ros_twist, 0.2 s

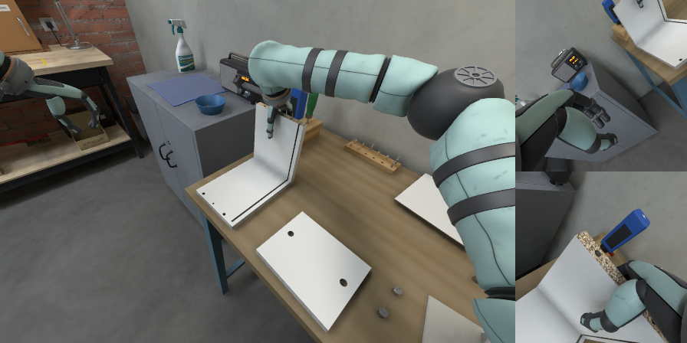R 634 -201 146, -7 10 -99, 56 -82 -12, 41, tips 13 13 104, 18 66 105, 4 66 105. L 668 256 187, 0 0 -100, -66 75 0, 18, tips 13 -24 105, 20 -55 105, 6 -55 105. Base. Head -14 32. Camera 179 -21 441, 71 -21 -68, -24 -97 5

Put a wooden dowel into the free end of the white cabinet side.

right_twist: {linear: {x: 0.003, y: -0.002, z: 0.106}, angular: {x: 0.00, y: 0.00, z: 0.00}}
right_gripper: {position: 0.041}
right_thumb: {thumb_x: 0.000, thumb_y: 0.000, thumb_z: 0.000}
right_index: {index_x: 0.000, index_y: 0.000, index_z: 0.000}
right_middle: {middle_x: 0.000, middle_y: 0.000, middle_z: 0.000}
left_twist: {linear: {x: 0.000, y: 0.000, z: 0.000}, angular: {x: 0.00, y: 0.00, z: 0.00}}
left_gripper: {position: 0.018}
left_thumb: {thumb_x: 0.000, thumb_y: 0.000, thumb_z: 0.000}
left_index: {index_x: 0.000, index_y: 0.000, index_z: 0.000}
left_middle: {middle_x: 0.000, middle_y: 0.000, middle_z: 0.000}
cmd_vel: {linear: {x: 0.000, y: 0.000}, angular: {z: 0.00}}
head: {pan: 0.00, tilt: 0.00}
